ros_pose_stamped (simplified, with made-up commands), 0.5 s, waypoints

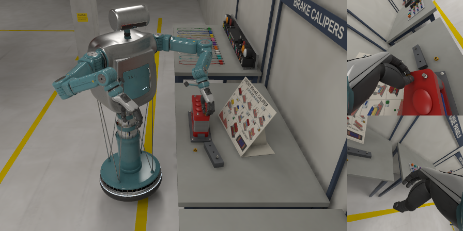R 578 -393 318, 0 0 -100, 98 17 0, 59, tips 15 10 125, 24 84 125, 6 84 125. L 594 109 165, 0 1 -100, -97 24 0, 7, tips 23 -37 123, 22 -59 124, 5 -58 124. Base. Camera 1511 -1087 1074, -59 61 -53, 71 70 1
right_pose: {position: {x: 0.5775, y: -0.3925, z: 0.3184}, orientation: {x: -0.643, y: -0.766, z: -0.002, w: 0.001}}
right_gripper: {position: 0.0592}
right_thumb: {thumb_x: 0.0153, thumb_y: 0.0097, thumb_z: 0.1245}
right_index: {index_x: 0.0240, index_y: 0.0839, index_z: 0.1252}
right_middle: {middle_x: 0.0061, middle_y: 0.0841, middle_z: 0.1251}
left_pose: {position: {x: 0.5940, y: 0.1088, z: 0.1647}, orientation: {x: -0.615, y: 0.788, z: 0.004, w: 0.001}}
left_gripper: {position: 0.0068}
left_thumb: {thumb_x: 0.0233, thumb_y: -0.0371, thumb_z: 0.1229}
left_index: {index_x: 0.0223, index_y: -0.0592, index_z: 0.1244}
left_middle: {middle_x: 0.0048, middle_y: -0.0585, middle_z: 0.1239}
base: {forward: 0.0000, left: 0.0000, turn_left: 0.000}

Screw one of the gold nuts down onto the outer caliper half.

right_pose: {position: {x: 0.5777, y: -0.3927, z: 0.3182}, orientation: {x: -0.643, y: -0.766, z: -0.001, w: 0.001}}
right_gripper: {position: 0.0587}
right_thumb: {thumb_x: 0.0153, thumb_y: 0.0104, thumb_z: 0.1247}
right_index: {index_x: 0.0240, index_y: 0.0837, index_z: 0.1252}
right_middle: {middle_x: 0.0066, middle_y: 0.0841, middle_z: 0.1251}
left_pose: {position: {x: 0.5947, y: 0.1086, z: 0.1658}, orientation: {x: -0.551, y: 0.834, z: 0.002, w: 0.000}}
left_gripper: {position: 0.0000}
left_thumb: {thumb_x: 0.0102, thumb_y: -0.0555, thumb_z: 0.1140}
left_index: {index_x: 0.0215, index_y: -0.0488, index_z: 0.1204}
left_middle: {middle_x: 0.0060, middle_y: -0.0514, middle_z: 0.1199}
base: {forward: -0.0002, left: -0.0001, turn_left: 0.000}
